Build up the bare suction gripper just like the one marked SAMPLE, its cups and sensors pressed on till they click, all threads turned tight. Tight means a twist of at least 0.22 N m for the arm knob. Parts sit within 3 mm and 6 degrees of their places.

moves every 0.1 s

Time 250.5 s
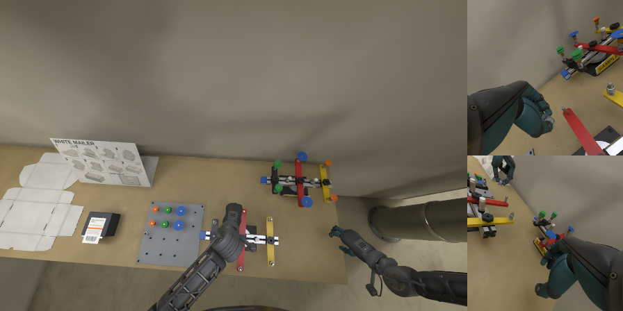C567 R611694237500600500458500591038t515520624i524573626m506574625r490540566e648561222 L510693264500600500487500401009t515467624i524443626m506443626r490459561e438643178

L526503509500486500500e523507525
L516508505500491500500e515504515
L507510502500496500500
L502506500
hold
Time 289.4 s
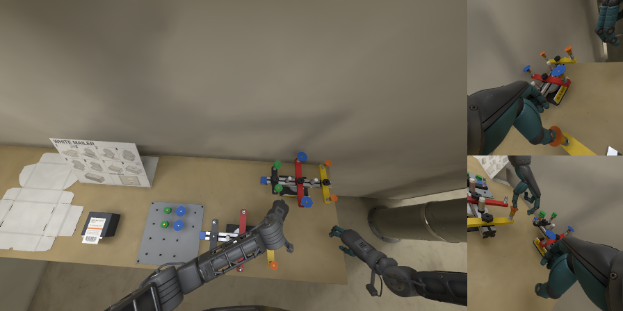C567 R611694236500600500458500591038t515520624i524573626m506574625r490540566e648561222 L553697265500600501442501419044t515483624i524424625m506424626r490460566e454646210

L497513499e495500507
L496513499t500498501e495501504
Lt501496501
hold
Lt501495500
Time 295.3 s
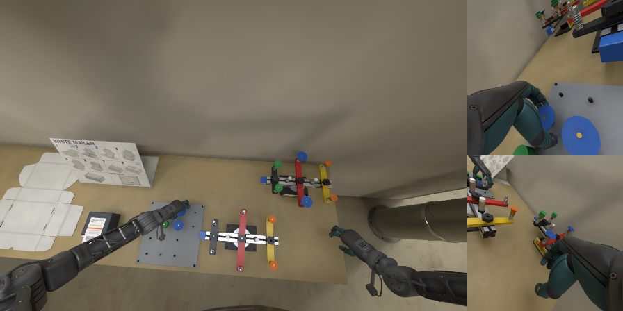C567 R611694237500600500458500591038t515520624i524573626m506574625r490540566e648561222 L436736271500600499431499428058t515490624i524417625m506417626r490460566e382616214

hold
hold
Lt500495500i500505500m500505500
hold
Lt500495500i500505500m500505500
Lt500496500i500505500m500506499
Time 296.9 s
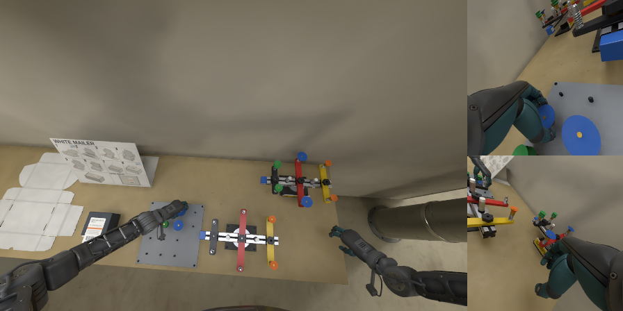C567 R611694237500600500458500591038t515520624i524573626m506574625r490540566e648561222 L436736271500600500431500428033t515481624i524429626m506436625r490460566e382617214

Lt500497500i500502500m500501500
Lt500493499i499503499m500500499r500500498
L500498500r500500497
L501489500i500503499m500502499
L503479498m500503499r500500497
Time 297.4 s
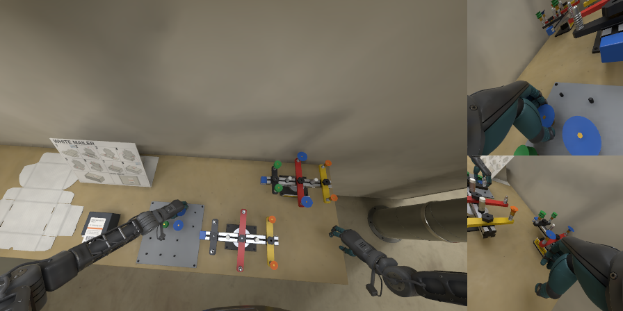C567 R611694237500600500458500591038t515520624i524573626m506574625r490540566e648561222 L437734271500600500431500428030t515479624i524431625m506436625r490460564e381616214

L512473490
L523472481500499500500r500499498
L531470474500498500500
L534468473501498500500
L535466472501498499500
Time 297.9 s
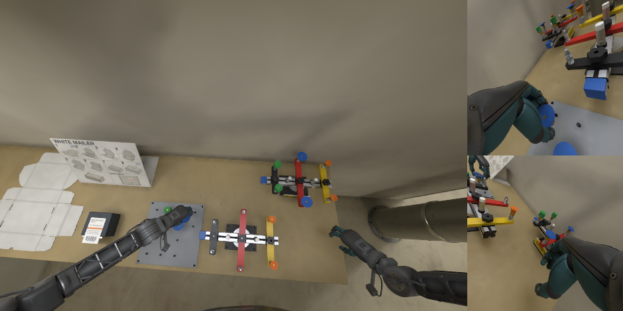C567 R611694237500600500458500591038t515520624i524573626m506574625r490540566e648561222 L448718261500600500432500426029t515479624i524431625m507437625r490459561e379614197

L536467471500498499500
L537468471500498500500
L538470471501498500500
L539472469
L540474468500498499500e515508474
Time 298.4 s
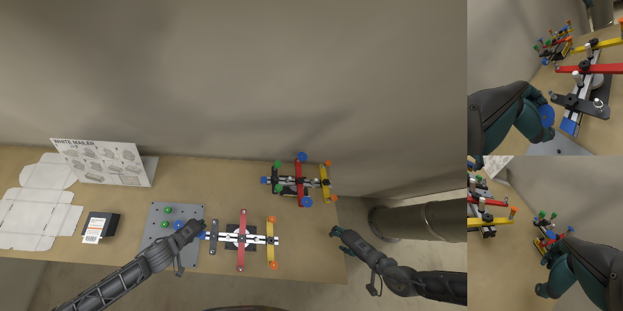C567 R611694237500600500458500591038t515520624i524573626m506574625r490540566e648561222 L468702246501600501435501424029t515479624i524431625m507437625r490459561e383616181

L541476468500498499500e520510473
L542479467501498500500e525511470
L543487465501498500500
L544494464500498499500
L545499464500498499500
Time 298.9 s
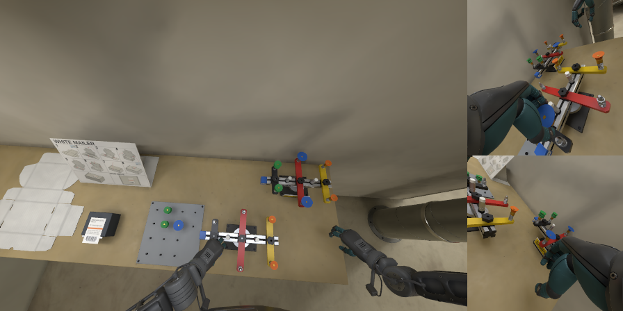C567 R611695237500600500458500591038t515520624i524573626m506574625r490540566e648561221 L490693228502600502438503421029t515479624i524431625m507437625r490459561e398622165

L545501464500498500500
L543501465501498500500
L539502469501498499500
L527506478
L515509488
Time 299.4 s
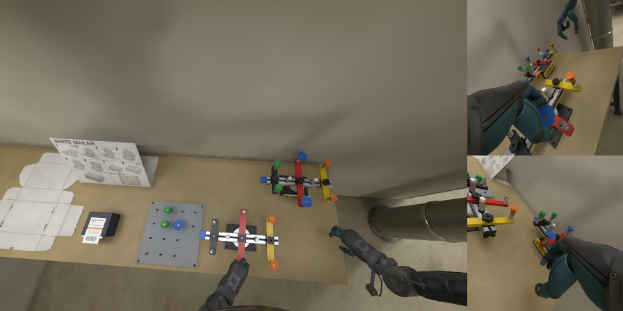C567 R611694236500600500458500591038t515520624i524573626m506574625r490540566e648561222 L511694212502600503442504419029t515479624i524431625m507437625r490459561e417623150

L505507496
L501503499
hold
hold
hold
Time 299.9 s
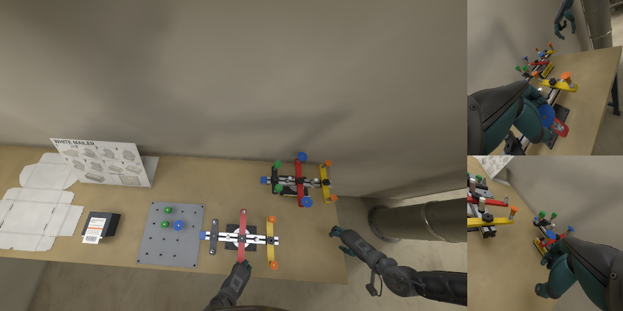C567 R611695237500600500458500591038t515520624i524573626m506574625r490540566e648561221 L512696211502600503441504419029t515479624i524431625m507437625r490459561e418623150

L500501501498500501500
L501503501497500502500
L501505502498500502500
L501506501
L500506500
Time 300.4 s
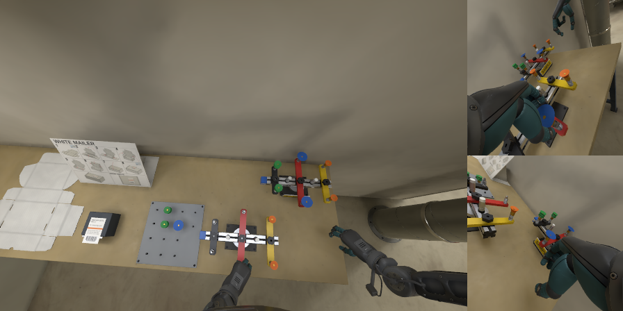C567 R611695237500600500458500591038t515520624i524573626m506574625r490540566e648561221 L512698211500600500441500419029t515479624i524431625m507437625r490459561e420625151

L500506500
L500508500
L500509500t501497500i499502500
Lt500499500i500501500m500501500
Lt500501500i500499500m500499500
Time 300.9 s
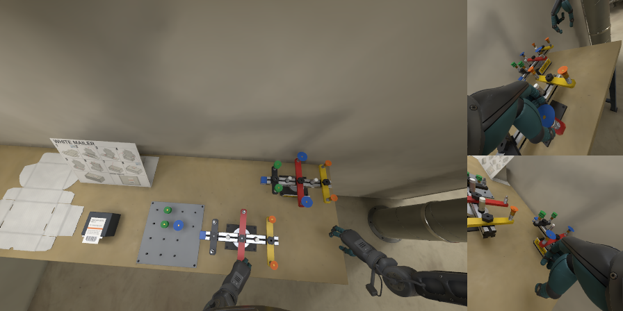C567 R611695237500600500458500591038t515520624i524573626m506574625r490540566e648561221 L512702211500600500441500419030t515480624i524431625m507437625r490459561e421626151

Lt500503500i500497500m500496500
Lt500505500i500495500m500494500
Lt500517500i500483500m500477500r500500502
Lt500514500r500501503
Lt500508500i500489500r500501504
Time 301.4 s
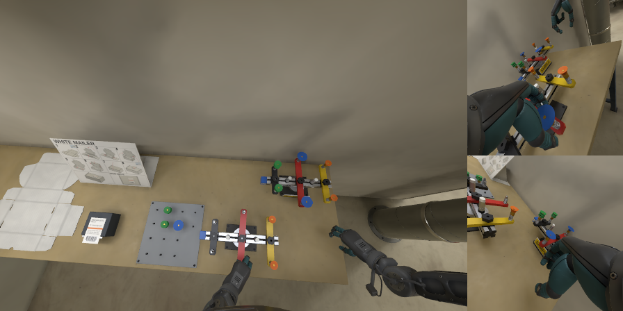C567 R611695237500600500458500591038t515520624i524573626m506574625r490540566e648561221 L512702211500600500441500419064t515494624i524415625m507416625r490460563e420626151

Lm500495500
hold
hold
Lr500500501
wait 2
L500489500e497499500
L501479502e496498499
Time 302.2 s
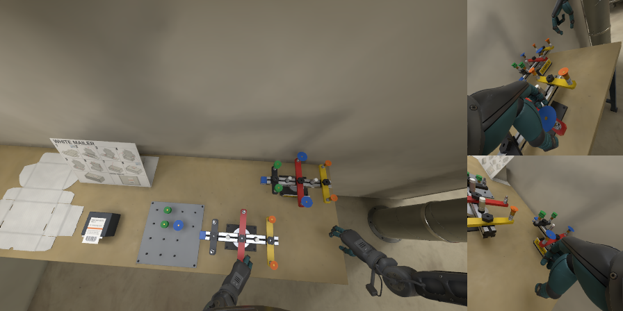C567 R611695237500600500458500591038t515520624i524573626m506574625r490540566e648561222 L512698211500600500441500419065t515494624i524413625m507413625r490460566e420625151

L506482509e504504503
L513491517
L515497521
L512501517
L506506510
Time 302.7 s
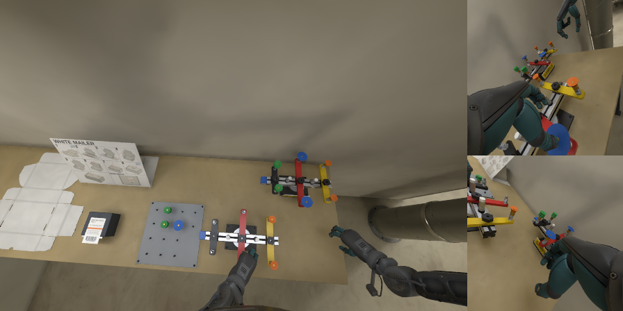C567 R611694237500600500458500591038t515520624i524573626m506574625r490540566e648561222 L518695219500600500441500419065t515494624i524413625m507413625r490460566e425630155

L501509503
L497511500
L496512499
L496512499500500501500t500497500
hold
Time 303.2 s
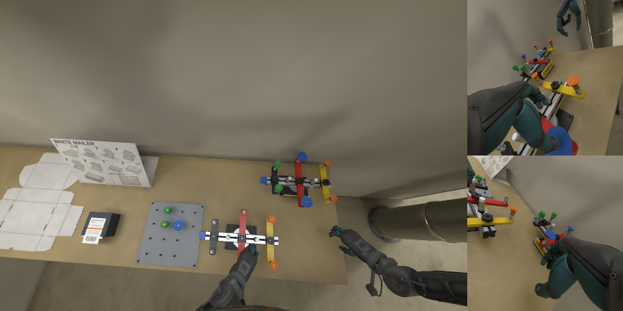C567 R611695237500600500458500591038t515520624i524573626m506574625r490540566e648561221 L518697220500600499441499419068t515496624i524413625m507413625r490460566e426631156

Lt500495501
hold
L497509498t501495501
L497506498
L498501499t501494501
L500497499
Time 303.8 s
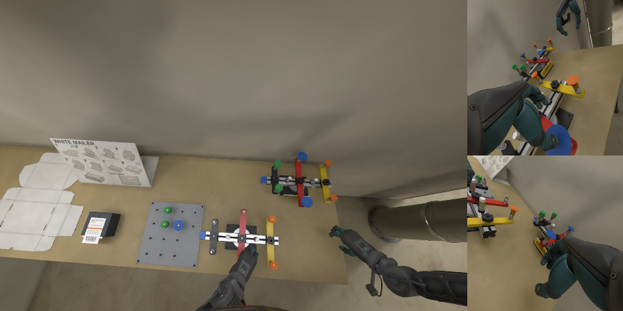C567 R611694237500600500458500591038t515520624i524573626m506574625r490540566e648561222 L518697219499600498441497419065t515493624i524413625m507413625r490460566e426631156

L501494500
L501495500t500499500
Lt500503500
L500504500
L499508501
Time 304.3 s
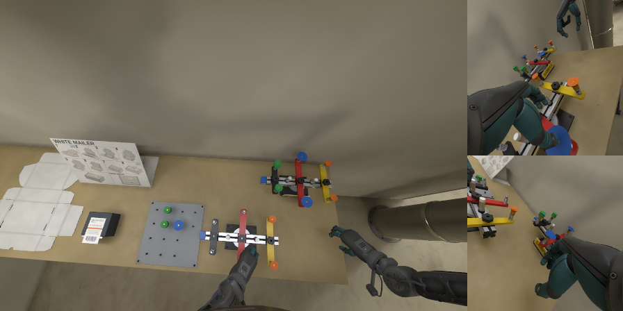C567 R611694237500600500458500591038t515520624i524573626m506574625r490540566e648560222 L518696219499600500441499419063t515492625i524413625m507413625r490460566e426630155

L498510501
L497512500
Lt499499499
L496512498
Lt499498500
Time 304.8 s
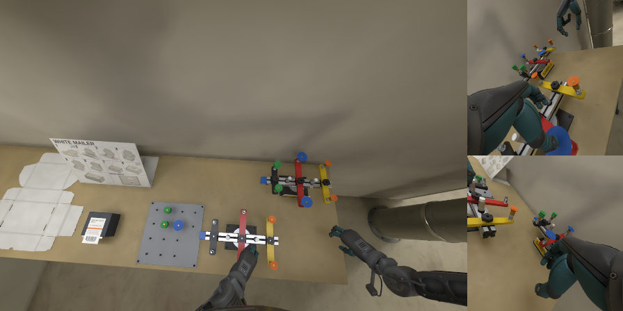C567 R611695237500600500458500591038t515520624i524573626m506574625r490540566e648561221 L518697220499600498441498419066t515495624i524413625m507413625r490460566e427631156

Lt499497501
L496509499t499496501i499501500
L495499499t500489501i499505500m500504500r500500499
L492488502503499499500t501477499i499510500m499510499r500500497
L477484510503496499500t502467494i499516499m499516497
L460487517501494499500t500505500i500499500m500499500r500500501
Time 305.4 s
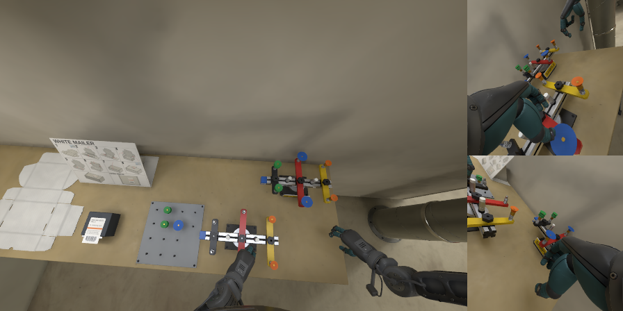C567 R611694236500600500458500591038t515520624i524573626m506574625r490540566e648560222 L514693221499600499444499417036t516474623i523423625m506422624r490460564e423629155

L450496520501493500500m500494501e463488505
L448503521501492500500e463487508
L447507521500492500500
L447509521500492500500
L449514520500492500500
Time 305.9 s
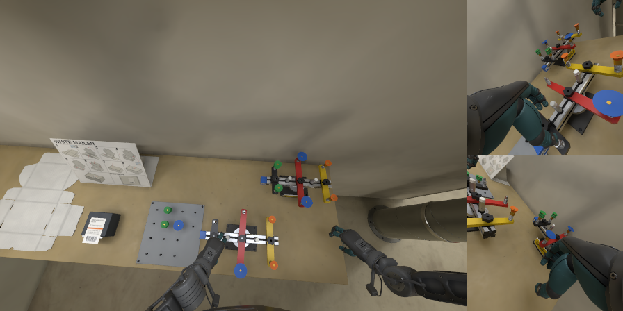C567 R611695237500600500458500591038t515520624i524573626m506574625r490540566e648561221 L486695232500600500455500411057t515489624i523417625m506417625r490460566e404622158

L450519519500492500500
L451524519500493501500
L452526519501493501500
L453527519501493500500
L453528518500493500500
